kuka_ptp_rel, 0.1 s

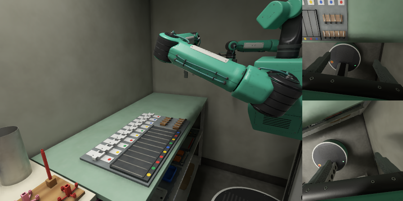R joints 23 112 -7 126 -64 92 -149, 361 -449 268, 0 0 -100, 0 -100 0, 110. L joints 114 11 -87 92 -67 96 -97, 499 -57 312, 0 0 -100, 0 -100 0, 110. Torso joints 555. Base. Camera 84 869 465, 59 -75 -30, -79 -61 -4

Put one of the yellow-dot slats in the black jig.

R: PTP_REL {A1 -0.26, A2 0.02, A3 0.29, A4 0.02, A5 0.03, A6 0.00, A7 0.11}
L: PTP_REL {A1 -0.02, A2 0.10, A3 0.00, A4 0.05, A5 0.00, A6 -0.02, A7 -0.04}
